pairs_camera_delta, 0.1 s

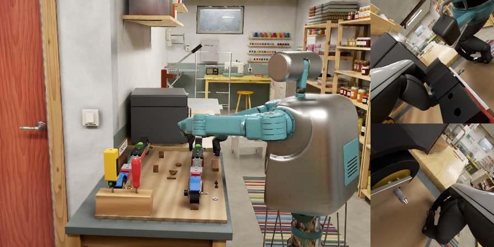R 165 173 2087, -2 98 21, -12 -22 97, 6, tips 17 32 105, 18 62 106, 6 45 64. L 29 123 2025, 0 85 53, -6 53 -85, 6, tips 16 -33 124, 16 -64 125, 7 -45 63. Base. Camera 1495, 1 -98 -21

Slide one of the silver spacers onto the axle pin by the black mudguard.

R: position x=+0 y=+5 z=-1 rotation rx=-0.4 ry=-0.2 rz=-0.3 grip=-3 thumb thumb_x=+0 thumb_y=+2 thumb_z=+0 index index_x=+1 index_y=-4 index_z=-1 middle middle_x=+0 middle_y=+0 middle_z=+0 | L: position x=+0 y=+1 z=+1 rotation rx=+0.0 ry=+0.0 rz=-0.1 grip=-6 thumb thumb_x=+2 thumb_y=-18 thumb_z=-7 index index_x=+3 index_y=+18 index_z=-7 middle middle_x=+0 middle_y=+0 middle_z=+0 | base forward=+0 left=+0 turn_left=+0.0
